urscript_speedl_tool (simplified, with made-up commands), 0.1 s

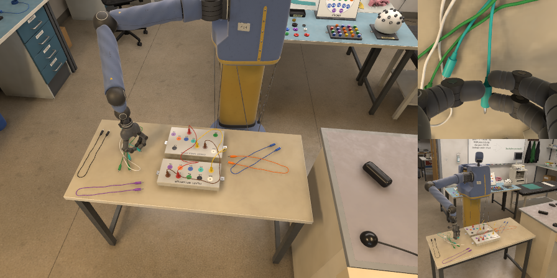R -402 1209 947, 9 99 -8, 66 0 75, 3, tips 0 -14 158, 15 10 160, -15 12 160. Base. Camera 1249, 0 77 64, 100 0 0

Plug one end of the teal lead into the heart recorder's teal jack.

speedl(in_tool([-0.004, 0.003, -0.032, 0.00, 0.00, 0.00]), a=5)
rq_move(254)
set_thumb([0.000, 0.000, 0.000])
set_index([0.000, 0.000, 0.000])
set_middle([0.000, 0.000, 0.000])
set_base([0.000, 0.000, 0.00])
